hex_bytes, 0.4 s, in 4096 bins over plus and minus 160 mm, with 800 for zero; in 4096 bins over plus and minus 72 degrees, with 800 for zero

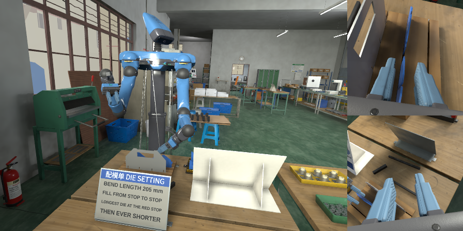R -328 182 1094, 40 64 -66, -85 0 -52, 32. L -66 490 1150, -75 65 13, 17 0 99, 32. Base. Camera 1484, 1 22 97, 100 -4 0

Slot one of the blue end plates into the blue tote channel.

800800800800800800A9A72980D953800800800A9E800800800
